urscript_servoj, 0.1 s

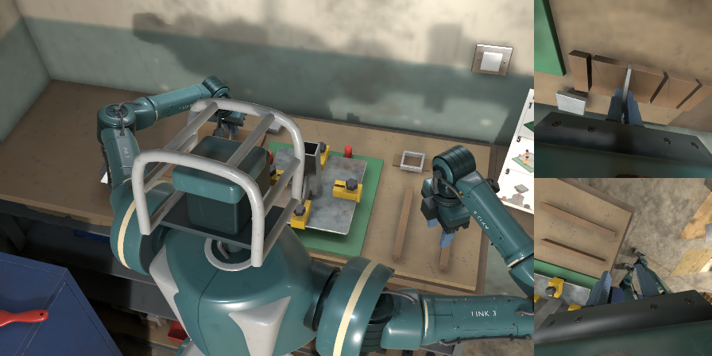R joints 77 64 -61 123 -84 108 103, 364 -268 222, 0 0 -100, -70 -71 0, 44. L joints 88 53 -107 73 -95 59 -145, 586 394 59, 27 5 -96, -18 98 0, 6. Torso joints 485. Base. Camera -409 -383 1280, 54 37 -76, 47 -88 -9
servoj([1.3519, 1.1227, -1.0635, 2.1522, -1.4744, 1.8791, 1.7966]) # right
rq_move(153) # right
servoj([1.5443, 0.9185, -1.8685, 1.2810, -1.6621, 1.0229, -2.5336]) # left
rq_move(242) # left
set_torso([0.485])
set_base([0.000, 0.000, 0.0000])

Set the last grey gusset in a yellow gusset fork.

servoj([1.3517, 1.1238, -1.0632, 2.1534, -1.4740, 1.8787, 1.7967]) # right
servoj([1.5578, 0.9246, -1.8651, 1.2914, -1.6616, 1.0381, -2.5326]) # left
rq_move(255) # left
set_base([0.000, 0.000, 0.0002])
